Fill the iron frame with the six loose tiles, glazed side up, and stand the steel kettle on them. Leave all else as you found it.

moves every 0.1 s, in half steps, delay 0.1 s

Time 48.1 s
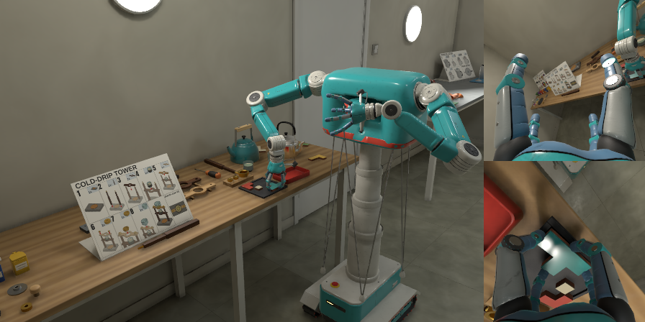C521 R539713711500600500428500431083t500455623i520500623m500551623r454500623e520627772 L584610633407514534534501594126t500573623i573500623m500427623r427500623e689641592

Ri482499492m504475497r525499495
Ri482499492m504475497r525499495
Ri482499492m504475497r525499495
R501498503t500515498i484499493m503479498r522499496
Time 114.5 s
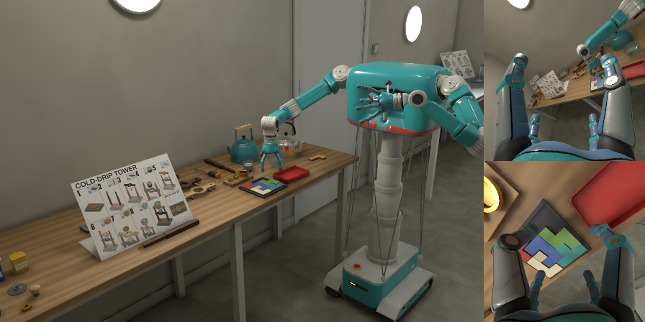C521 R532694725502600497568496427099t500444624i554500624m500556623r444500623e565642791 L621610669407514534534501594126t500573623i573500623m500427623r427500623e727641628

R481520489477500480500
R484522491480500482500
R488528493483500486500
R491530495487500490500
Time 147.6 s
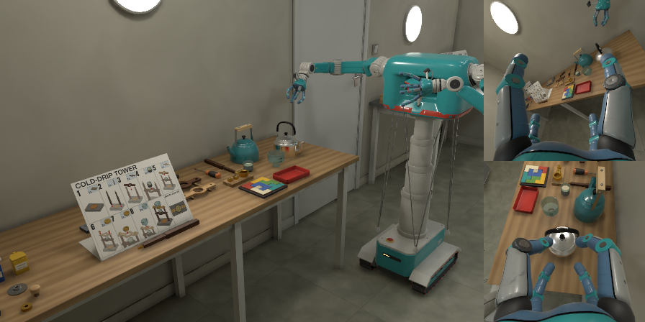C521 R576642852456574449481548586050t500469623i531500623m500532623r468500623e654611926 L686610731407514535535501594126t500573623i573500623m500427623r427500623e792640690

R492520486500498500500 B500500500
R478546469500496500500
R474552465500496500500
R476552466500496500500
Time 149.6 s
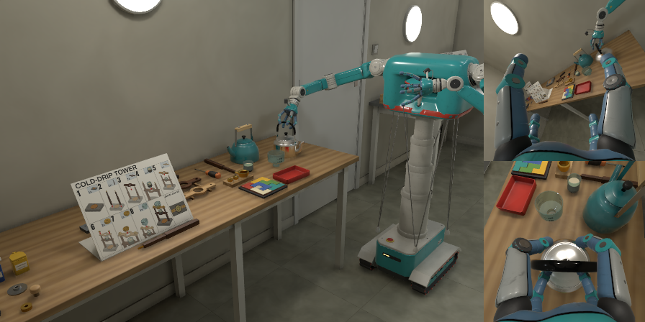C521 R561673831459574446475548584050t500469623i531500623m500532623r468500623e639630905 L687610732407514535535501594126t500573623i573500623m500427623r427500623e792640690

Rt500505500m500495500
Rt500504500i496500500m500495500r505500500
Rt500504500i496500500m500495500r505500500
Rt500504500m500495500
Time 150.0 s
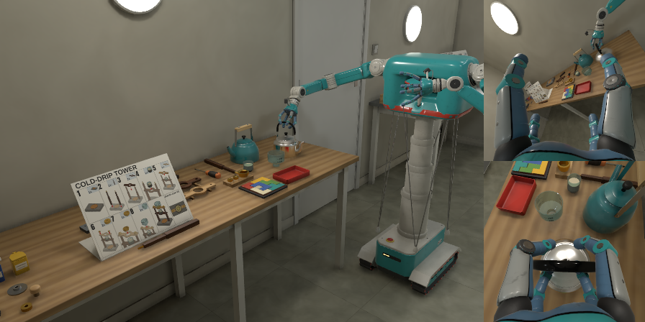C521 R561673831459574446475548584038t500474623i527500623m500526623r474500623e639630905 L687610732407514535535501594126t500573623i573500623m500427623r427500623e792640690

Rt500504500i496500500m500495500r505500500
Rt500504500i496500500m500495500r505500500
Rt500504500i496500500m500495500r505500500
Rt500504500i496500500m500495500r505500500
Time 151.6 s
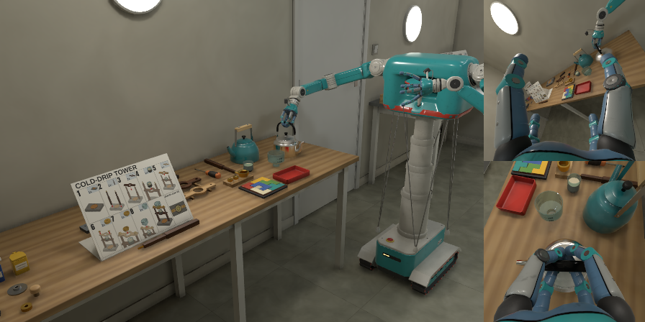C521 R561673831459574446476548584000t500493624i510500624m500507625r492500625e639630905 L687610732407514535535501594126t500573623i573500623m500427623r427500623e792640690

Rt500501499i493500499m500497499
Rt500511494i487500493m500485492r517500491
Rt500519488i477500483m500474482r528500480
R502494501t500525482i469500473m500467471r535500470
R501486503t500523483m500468472
R504464498i471500475m500468473
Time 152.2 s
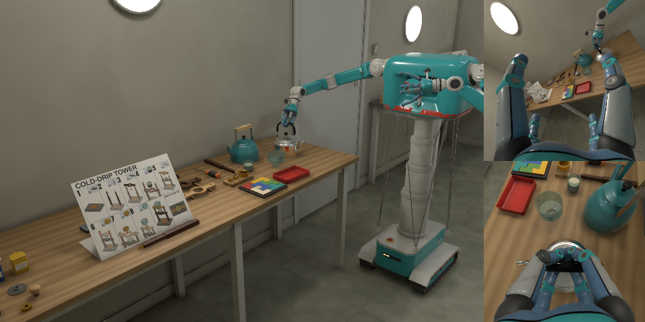C521 R562673831459574446476548584000t500495623i506500623m500505624r494500625e639629906 L687610732407514535535501594126t500573623i573500623m500427623r427500623e792640690

R507430488
R512404475
R522398466m500469474
R524408458
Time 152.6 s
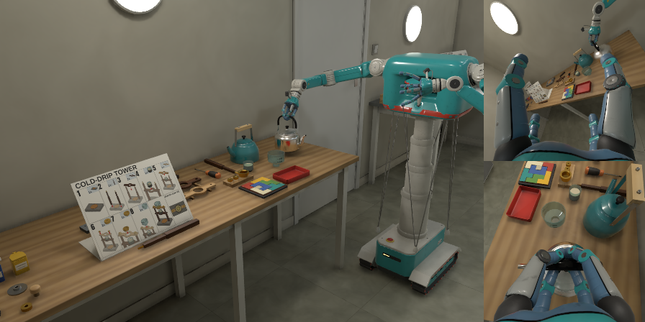C521 R564660827459574446475548584000t500495623i506500623m500505624r494500625e638624906 L687610732407514535535501594126t500573623i573500623m500427623r427500623e792640690

R524418447
R524434438
R523446432
R520458424
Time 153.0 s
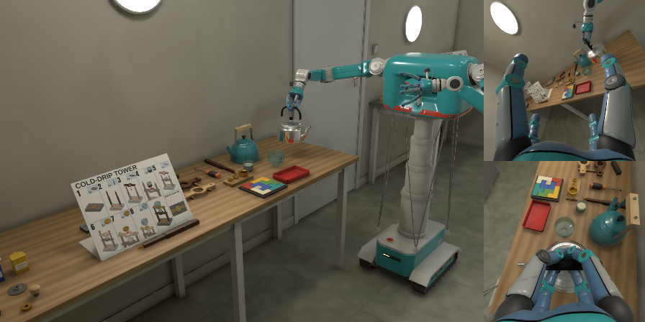C521 R568645815459574446475548584000t500495623i506500623m500505624r494500625e634618902 L687610732407514535535501594126t500573623i573500623m500427623r427500623e792640690

R518468416
R517478410
R515482409
R515482409
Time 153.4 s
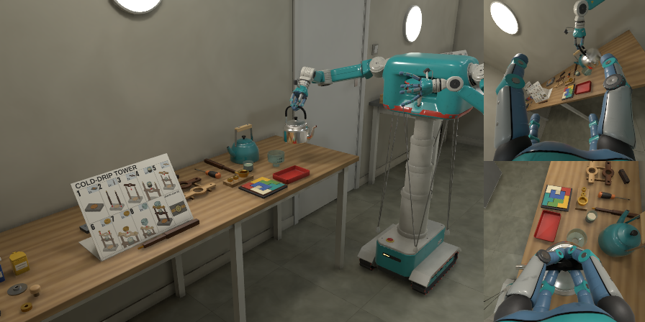C521 R572641796460574446476548584000t500495623i506500623m500505624r494500624e627620888 L686610732407514534535501594126t500573623i573500623m500427623r427500623e792640690

R516482408501500503500
R517484413
R516484424
R511484444i472500476
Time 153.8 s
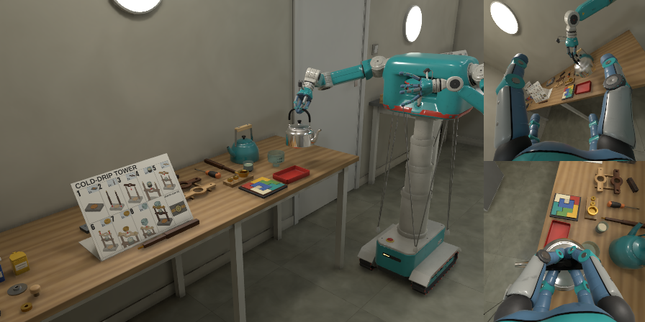C521 R574640776459574446475548584000t500495623i506500623m500505624r494500624e623622871 L686610731407514534535501594126t500573623i573500623m500427623r427500623e792640690

R509486464
R508488482
R506490494
hold
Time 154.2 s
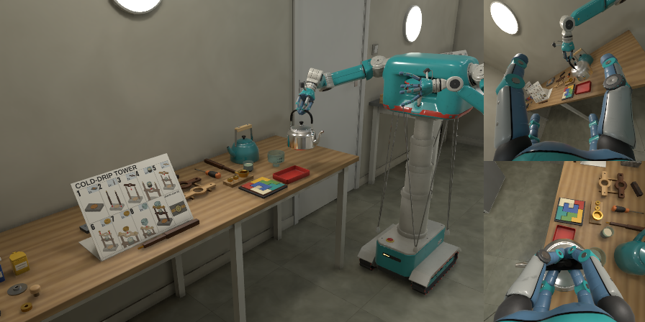C521 R575639768459574446475548584000t500495623i506500623m500505624r494500624e622621862 L686610731407514535535501594126t500573623i573500623m500427623r427500623e792640690

hold
hold
hold
hold
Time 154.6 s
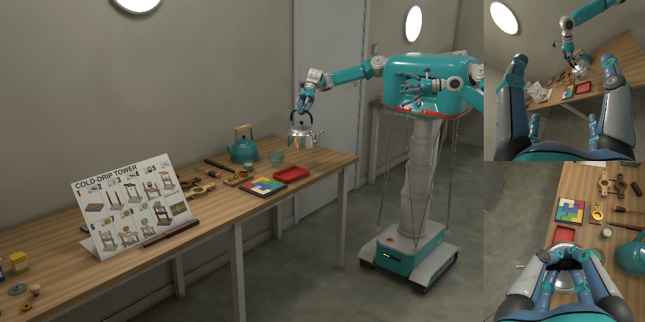C521 R575639769459574446475548584000t500495623i506500623m500505624r494500624e622621861 L686610732407514535535501594126t500573623i573500623m500427623r427500623e792640690

R505488503
hold
R505488503
hold
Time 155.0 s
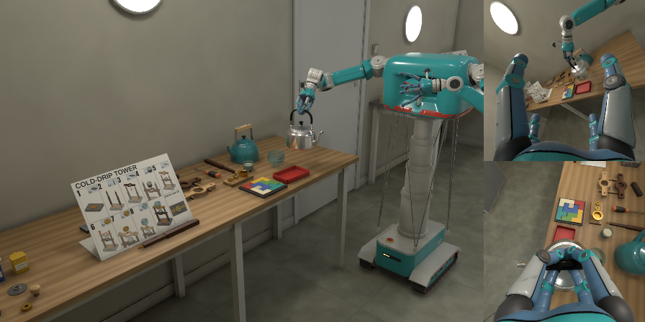C521 R575639769459574446475548584000t500495623i506500623m500505624r494500624e622621861 L686610732407514535535501594126t500573623i573500623m500427623r427500623e792640690

hold
hold
Rm500469475 B506500500
B517500501
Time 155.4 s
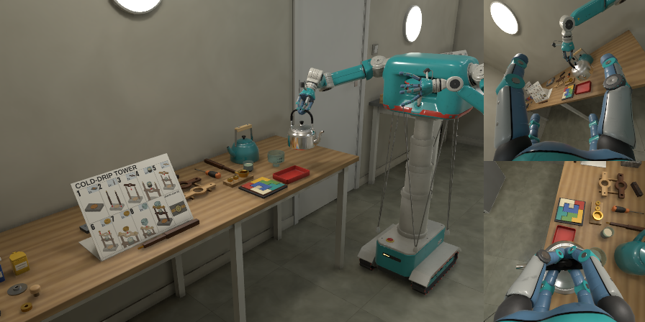C521 R575638768459574446475548584000t500495623i506500623m500505624r494500624e622621861 L686610732407514535535501594126t500573623i573500623m500427623r427500623e792640690

B527500501
B537500501
B546500502
B554500502
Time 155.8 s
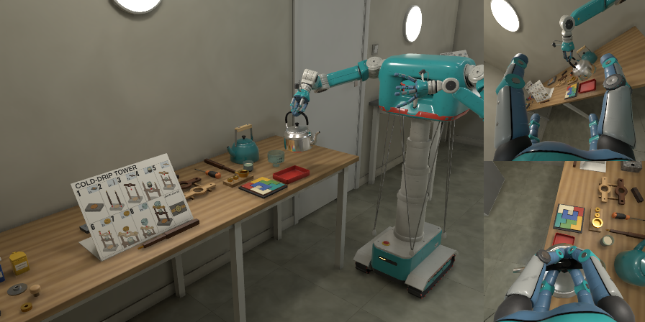C521 R565638759459573446475548584000t500495623i506500623m500505624r494500624e614621853 L676610722407514534535501594126t500573623i573500623m500427623r427500623e784640682

Rr534500470 B560500503
B563500503
B565501503
B564501502
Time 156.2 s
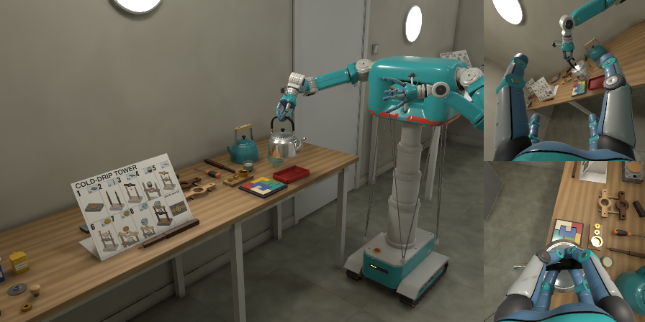C521 R546639739460574446475548584000t500495623i506500623m500505624r494500624e595621835 L657610703407514534534501594126t500573623i573500623m500427623r427500623e766640665

B560501499
B555501498
B549501498
B539501498
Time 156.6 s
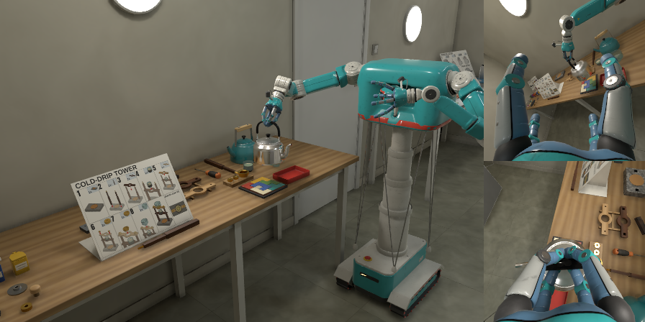C521 R528639720460574445474548584000t500495623i506500623m500505624r494500624e575621816 L639610685407514533534501594126t500573623i573500623m500427623r427500623e748640647

B528501498
B517501497
B507501497
hold
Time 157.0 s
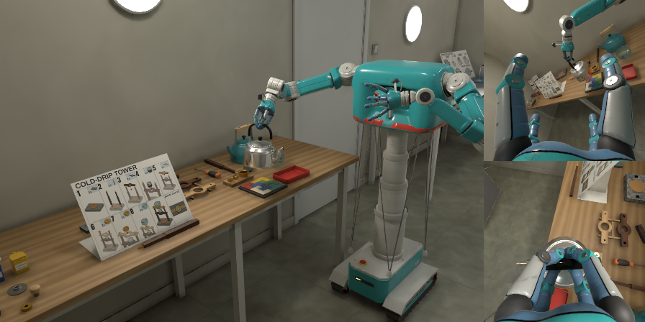C521 R520639713460574446474548584000t500495623i506500623m500505624r494500624e566621807 L632610677407514533534501594126t500573623i573500623m500427623r427500623e739640638

hold
hold
hold
hold
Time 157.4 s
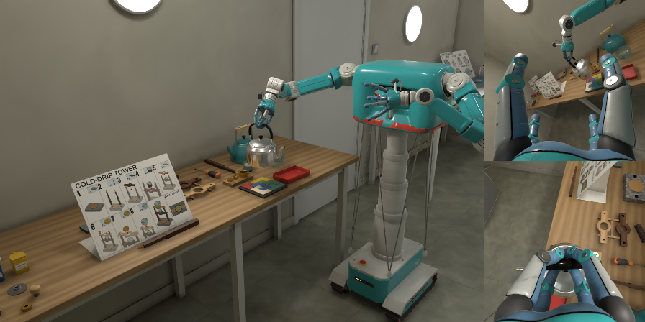C521 R520639713460574446474548584000t500495623i506500623m500505624r494500624e566621807 L632610678407514533534501594126t500573623i573500623m500427623r427500623e738640637

hold
hold
hold
hold
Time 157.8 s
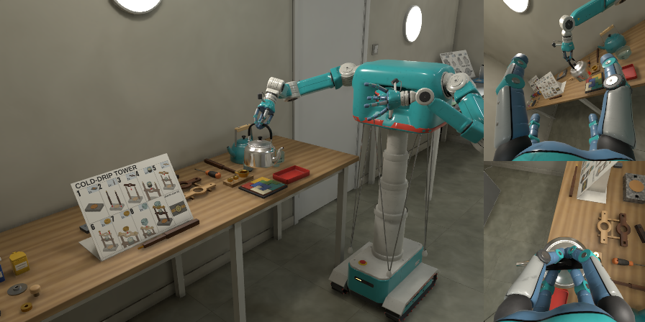C521 R520638713460574446474548584000t500495623i506500623m500505624r494500624e566621807 L632610678407514533534501594126t500573623i573500623m500427623r427500623e738640637

R507504504
R509522505
R509540508
R509550508500502500500
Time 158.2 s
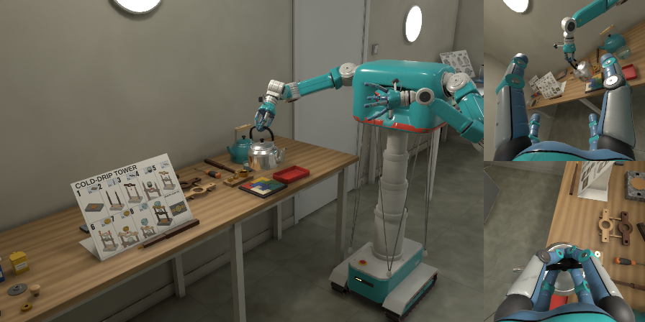C521 R521643714460574446474548584000t500495623i506500623m500505624r494500624e566623808 L632610678407514534534501594126t500573623i573500623m500427623r427500623e738640637

R510552506
R510548506
R509540505
R506532506
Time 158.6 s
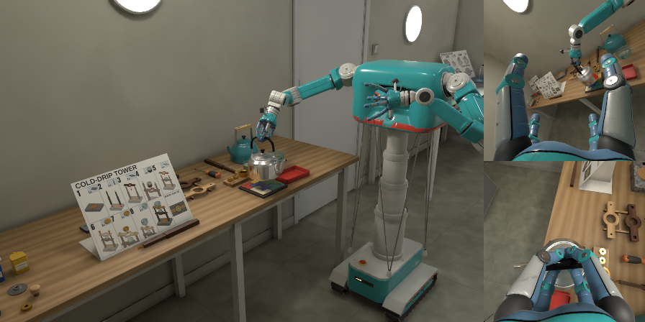C521 R522656714459574446475548584000t500495623i506500623m500505624r494500624e568629810 L632610678407514534534501594126t500573623i573500623m500427623r427500623e738640637

R504522505
R502516504
R504508500
R506504501
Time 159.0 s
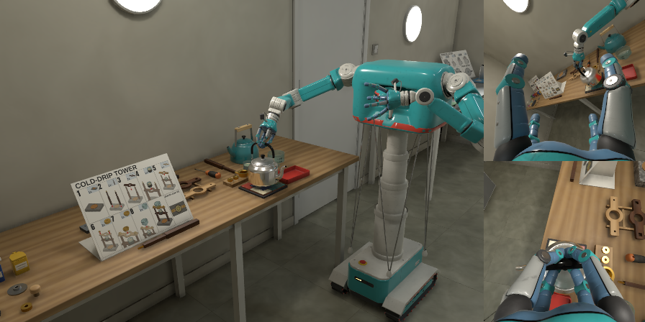C521 R522663715459573446475548584000t500495623i506500623m500505624r494500624e570632810 L632610678407514533534501594126t500573623i573500623m500427623r427500623e738640637

R503502502
R502502504
R504500505
R505498503
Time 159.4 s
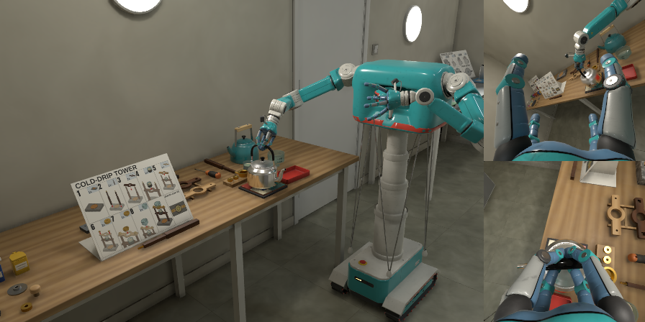C521 R522665715459574446475548584000t500495623i506500623m500505624r494500624e570634810 L632610678407514533534501594126t500573623i573500623m500427623r427500623e738640637

R504498500
R503500502
R501500505
R502500504
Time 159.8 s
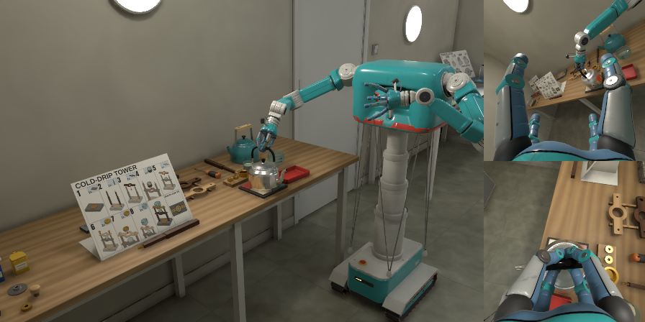C521 R522667714459574446475548584000t500495623i506500623m500505624r494500624e571634810 L632610678407514533534501594126t500573623i573500623m500427623r427500623e738640637

hold
hold
hold
R503500502
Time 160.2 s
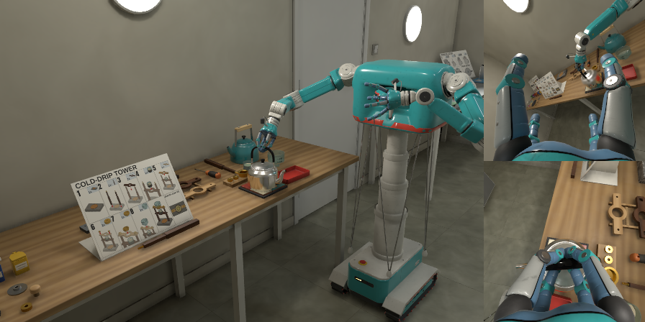C521 R522667715459573446475548584000t500495623i506500623m500505624r494500624e571635810 L632610678407514533534501594126t500573623i573500623m500427623r427500623e738640637

R503502502m500470475
hold
R503502502
hold
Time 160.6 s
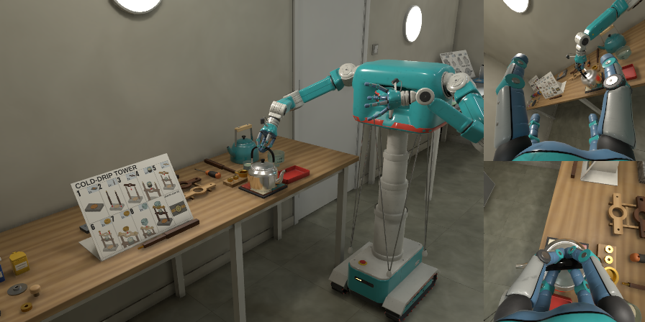C521 R522668715459573446475548584000t500495623i506500623m500505624r494500624e571635810 L632610678407514533534501594126t500573623i573500623m500427623r427500623e738640637

Rt500523483
R502492501
hold
R502494501
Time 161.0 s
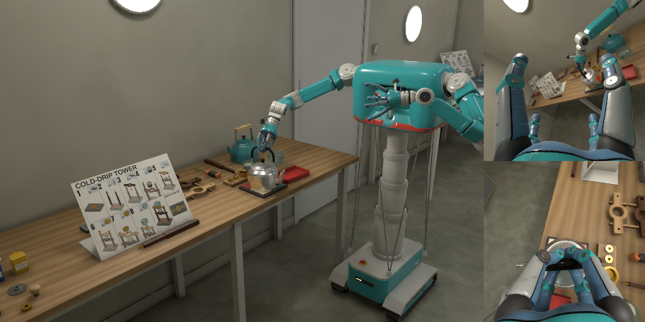C521 R522668715460574446475548584000t500495623i506500623m500505624r494500624e571635810 L632610678407514533534501594126t500573623i573500623m500427623r427500623e738640637

Rm500470476
hold
R503492502
hold
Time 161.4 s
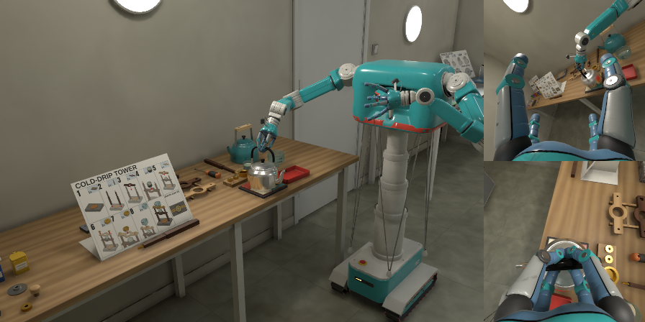C521 R522667715459574446475548584000t500495623i506500623m500505624r494500624e571635810 L632610678407514533534501594126t500573623i573500623m500427623r427500623e738640637

Rt500522483i473500476m500471476r533500470
hold
R503492502
Rt500521483i474500477m500472476r532500471
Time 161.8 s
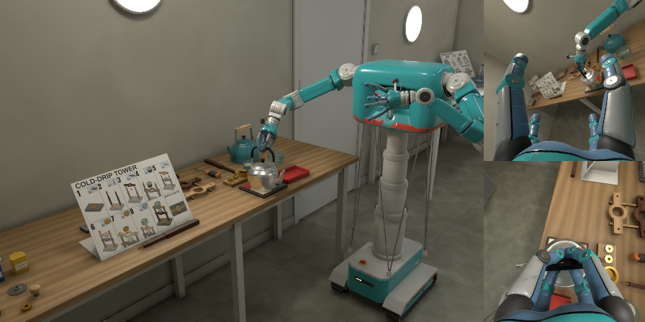C521 R522667715459574446475548584000t500495623i506500622m500505624r494500624e571635811 L632610678407514533534501594126t500573623i573500623m500427623r427500623e738640637

hold
Ri475500477m500473476r531500471
R502496501t500517486i479500482m500477481r527500477
Rt500505495i493500494m500492494r510500493
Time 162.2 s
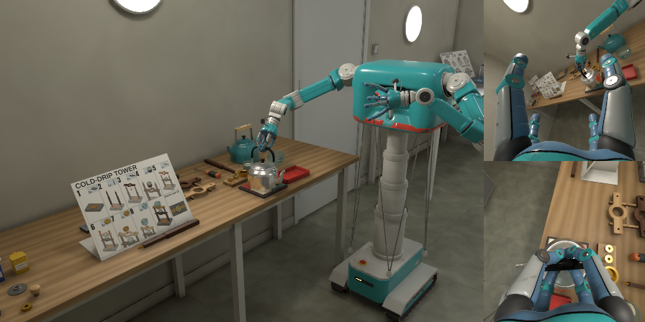C521 R522667715459574446475548584000t500495622i506500621m500505623r494500624e571635811 L632610678407514533534501594126t500573623i573500623m500427623r427500623e738640637

Rt500496499i505500501m500504500r495500501
Rt500495500i506500502m500506501r494500502
Rt500494500i506500501m500506500r493500501
Rt500495500i505500500m500505500
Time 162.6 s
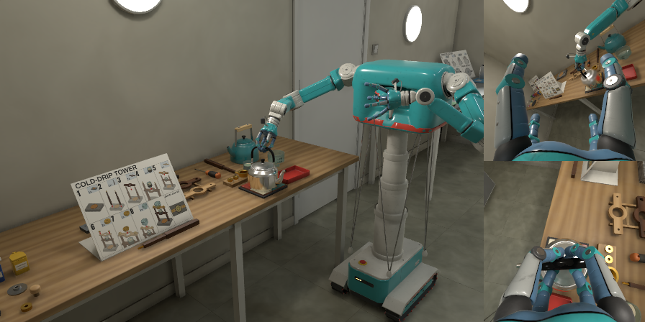C521 R522667715459573446475548584005t500491622i511500622m500509623r490500625e571635811 L632610678407514533534501594126t500573623i573500623m500427623r427500623e738640637

Rt500490500i510500500m500511500r489500499
Rt500484501i517500501m500517500r484500499
Rt500482501i519500501m500519500r482500499
Ri513500501
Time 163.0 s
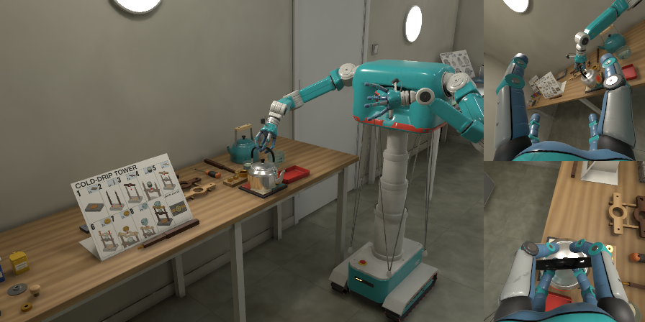C521 R522667715459574446475548584031t500478622i523500623m500521623r478500624e571635811 L632610678407514533534501594126t500573623i573500623m500427623r427500623e738640637

Rr493500500
Ri501500500m500503500
hold
Rt500501501
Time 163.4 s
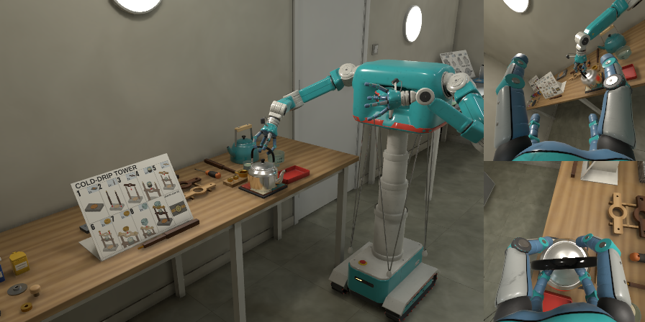C521 R522667715459574446475548584051t500468623i532500623m500532623r468500624e571635811 L632610678407514533534501594126t500573623i573500623m500427623r427500623e738640637

R502496501m500499500
R509484512i499500500r501500499
R518468524
R523458529r501500500
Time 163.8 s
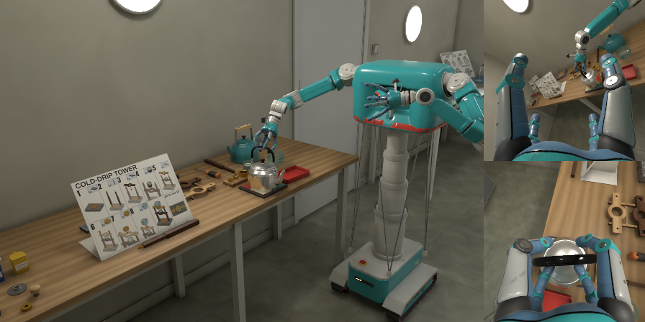C521 R524665716459574446475548584049t500469623i531500623m500531623r469500623e571634812 L632610678407514533534501594126t500573623i573500623m500427623r427500623e738640637

R523452529
R521448528
R518444524
R518442522
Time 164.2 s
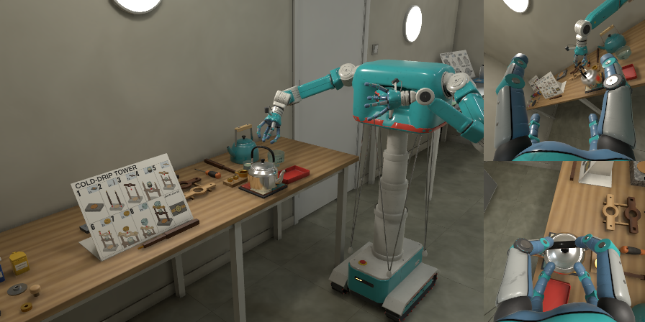C521 R528655723459574446475548584049t500469624i531500623m500531623r469500623e570630819 L632610678407514533534501594126t500573623i573500623m500427623r427500623e738640637

R516442521
R512446519
R512454516
R509464512
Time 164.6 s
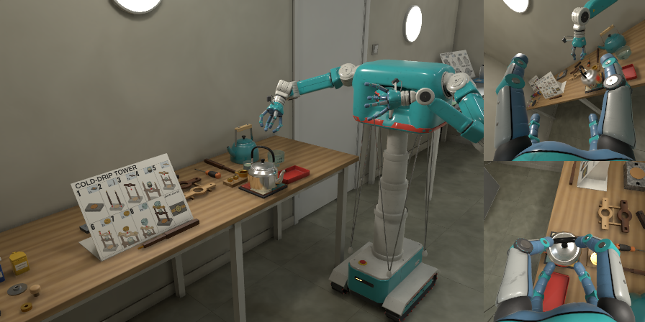C521 R531644727459574446475548584049t500469624i531500623m500531623r469500623e568624823 L632610678407514533534501594126t500573623i573500623m500427623r427500623e738640637

R507476508
hold
R502494501
hold
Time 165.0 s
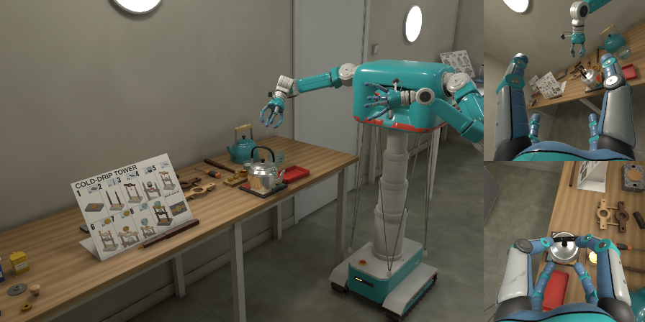C521 R533640728459574446475548584049t500469624i531500623m500531623r470500623e568621825 L632610678407514533534501594126t500573623i573500623m500427623r427500623e738640637

hold
hold
hold
R499498502
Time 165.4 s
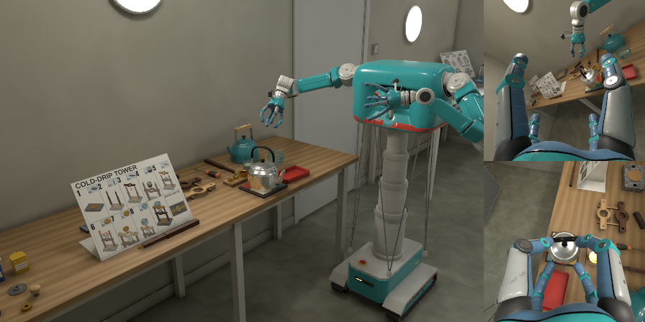C521 R533640728459574446475548584049t500469624i531500623m500531623r470500623e568621825 L632610678407514533534501594126t500573623i573500623m500427623r427500623e738640637

R499500502
hold
hold
hold
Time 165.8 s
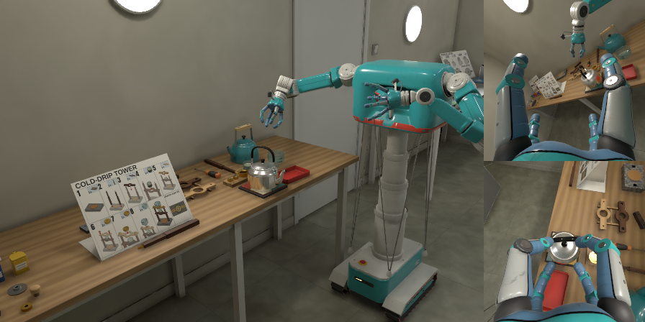C521 R532640728459574446475548584049t500469624i531500623m500531623r470500623e568621825 L632610678407514533534501594126t500573623i573500623m500427623r427500623e738640637

hold
hold
hold
hold
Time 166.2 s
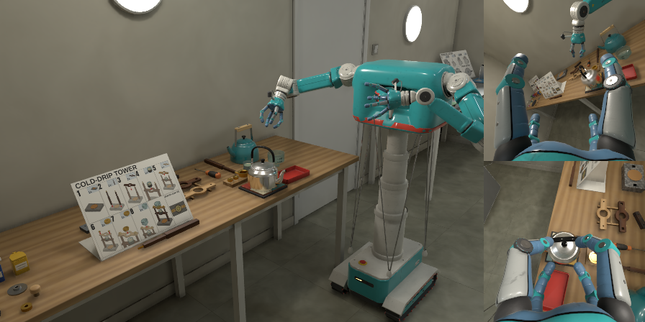C521 R532640728459574446475548584049t500469624i531500623m500531623r470500623e568621825 L632610678407514533534501594126t500573623i573500623m500427623r427500623e738640637

hold
hold
hold
hold
